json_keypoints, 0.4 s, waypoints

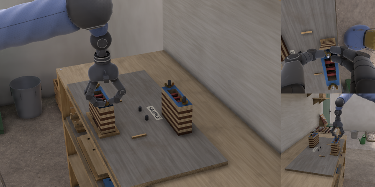R 610 -206 155, 1 0 -100, -98 20 -1, 13, tips 0 -19 159, 15 13 158, -15 19 161. Base. Camera 200 -1721 1025, 30 83 -47, 93 -36 -3
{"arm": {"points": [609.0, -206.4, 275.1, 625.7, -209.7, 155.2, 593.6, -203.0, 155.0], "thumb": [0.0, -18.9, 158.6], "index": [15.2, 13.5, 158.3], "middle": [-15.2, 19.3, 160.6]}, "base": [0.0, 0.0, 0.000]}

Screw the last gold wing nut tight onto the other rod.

{"arm": {"points": [608.9, -207.1, 275.2, 626.8, -209.0, 155.4, 592.6, -205.5, 155.1], "thumb": [0.0, -20.0, 158.7], "index": [15.2, 13.9, 158.1], "middle": [-15.2, 20.3, 160.6]}}
